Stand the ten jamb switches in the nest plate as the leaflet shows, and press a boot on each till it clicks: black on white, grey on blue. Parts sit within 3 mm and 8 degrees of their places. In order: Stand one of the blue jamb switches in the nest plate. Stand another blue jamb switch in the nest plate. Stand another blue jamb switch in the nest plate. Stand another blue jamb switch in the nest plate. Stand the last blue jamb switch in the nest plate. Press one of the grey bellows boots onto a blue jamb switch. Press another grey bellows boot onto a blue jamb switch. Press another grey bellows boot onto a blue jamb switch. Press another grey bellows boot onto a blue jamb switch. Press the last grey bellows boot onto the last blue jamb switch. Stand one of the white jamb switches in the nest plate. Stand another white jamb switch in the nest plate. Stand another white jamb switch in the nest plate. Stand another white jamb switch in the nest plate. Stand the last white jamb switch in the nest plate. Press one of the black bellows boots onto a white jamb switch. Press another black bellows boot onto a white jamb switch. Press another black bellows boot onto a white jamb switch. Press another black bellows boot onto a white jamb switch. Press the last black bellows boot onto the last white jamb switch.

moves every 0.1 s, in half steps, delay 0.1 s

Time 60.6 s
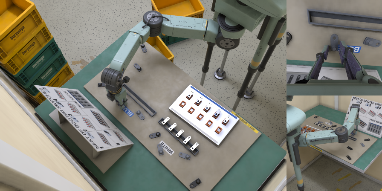C564 R442832404500600500576500435032e485784482

R500508500
R500508500
hold
hold
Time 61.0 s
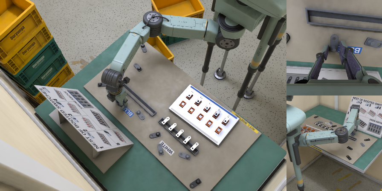C564 R442834404500600500576500435032e485785482

hold
R500500500500500500490
R500500500500500500490
R500500500500500500481
hold
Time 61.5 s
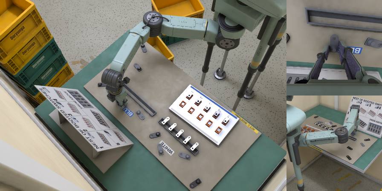C564 R442834404500600500576500435025e485785482

hold
hold
hold
hold
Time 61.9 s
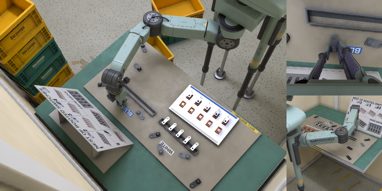C564 R442834404500600500576500435022e485785482

hold
hold
R499490502
R501478503
R502462501
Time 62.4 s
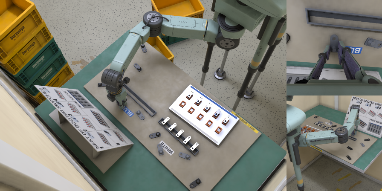C564 R442833404500600500576500435022e485784482

R503450499
R517440499
R534442502
R558464504
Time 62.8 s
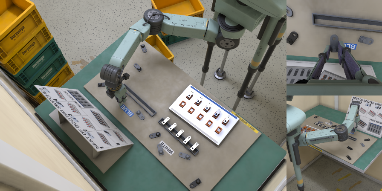C564 R443823404500600500576500435022e486779482

R579486505
R587498505
R589498506
R589498506e511480528
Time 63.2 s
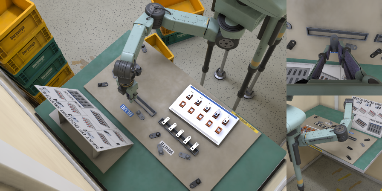C564 R459818405499600500576501435022e488777489

R590500505e515464525
R589500504e512472519
R590502505e509484517
R587500505
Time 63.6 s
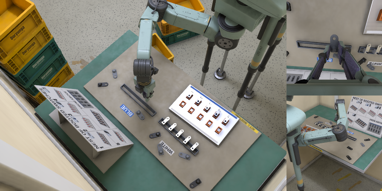C564 R478818406499600500576501435022e490771494

R589498504
R589498504
R589500506
R587498505
